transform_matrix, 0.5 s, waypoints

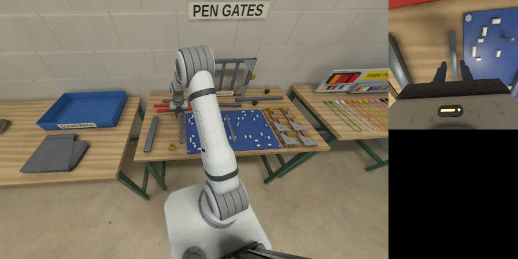R 628 20 68, 0 0 -100, -25 -97 0, 33. Base. Camera -4 126 708, 60 -20 -78, -31 -95 0
matrix: 0.969 -0.248 0.003 0.628 -0.248 -0.969 0.000 0.020 0.003 -0.001 -1.000 0.068; gripper: 0.033
base: 0.000 0.000 0.000

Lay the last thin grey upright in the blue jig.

matrix: 0.969 -0.248 0.002 0.579 -0.248 -0.969 0.000 0.032 0.002 -0.001 -1.000 0.022
